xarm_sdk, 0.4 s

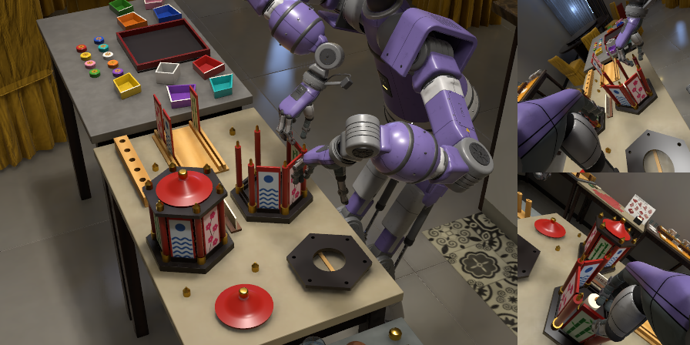R 337 64 144, -1 2 -100, 100 10 -1, 21, tips 15 29 124, 24 65 125, 6 65 125, -10 40 66. L 415 364 223, 0 0 -100, -36 93 0, 96, tips 15 12 123, 21 -106 124, 4 -106 125, -13 -107 122. Base. Camera 1036 1502 1270, -30 -73 -61, -92 39 -2
right.set_servo_cartesian([337.0, 64.5, 144.0, -179.5, -1.1, 95.6])
right.set_gripper_position(187)
right.move_thumb(15.2, 29.0, 124.5)
right.move_index(23.7, 65.4, 125.2)
right.move_middle(6.2, 64.9, 125.1)
right.move_ring(-9.9, 40.3, 66.1)
left.set_servo_cartesian([415.3, 364.0, 222.8, -179.9, 0.2, -159.2])
left.set_gripper_position(850)
left.move_thumb(15.0, 12.0, 123.1)
left.move_index(21.1, -105.7, 124.2)
left.move_middle(4.0, -106.2, 125.3)
left.move_ring(-12.5, -106.9, 121.5)
base.move(0.0, 0.0, 0.0)

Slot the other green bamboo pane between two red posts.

right.set_servo_cartesian([370.3, 19.4, 184.3, -179.5, -1.0, 95.2])
right.set_gripper_position(202)
right.move_thumb(15.4, 28.0, 124.4)
right.move_index(23.8, 66.1, 125.2)
right.move_middle(6.2, 65.5, 125.1)
right.move_ring(-9.9, 40.4, 65.6)
left.set_servo_cartesian([415.1, 363.8, 223.0, -179.9, 0.2, -159.2])
base.move(-0.1, 0.1, 0.0)
